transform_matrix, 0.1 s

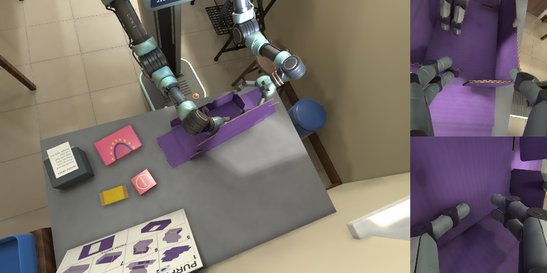R 605 -5 28, 6 64 -76, 2 77 64, 28, tips 0 -21 143, 12 24 146, -12 24 146. L 544 106 79, -4 -72 -69, -97 -14 21, 79, tips 0 52 145, 12 -44 147, -12 -43 147. Base. Camera 832 -322 895, -25 24 -94, 45 89 11
right matrix: -0.998 0.017 0.056 0.605 0.049 0.765 0.642 -0.005 -0.032 0.644 -0.765 0.028; gripper: 0.028; thumb: 0.000 -0.021 0.143; index: 0.012 0.024 0.146; middle: -0.012 0.024 0.146
left matrix: 0.244 -0.969 -0.042 0.544 -0.675 -0.139 -0.725 0.106 0.696 0.205 -0.688 0.079; gripper: 0.079; thumb: 0.000 0.052 0.145; index: 0.012 -0.044 0.147; middle: -0.012 -0.043 0.147
base: 0.000 0.000 0.000

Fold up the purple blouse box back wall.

right matrix: -0.999 0.039 0.031 0.599 0.049 0.764 0.643 -0.005 0.001 0.644 -0.765 0.007; gripper: 0.066; thumb: 0.000 -0.058 0.147
left matrix: 0.264 -0.963 -0.049 0.548 -0.674 -0.148 -0.724 0.108 0.690 0.224 -0.688 0.072; gripper: 0.093; index: 0.012 -0.067 0.144; middle: -0.012 -0.050 0.147
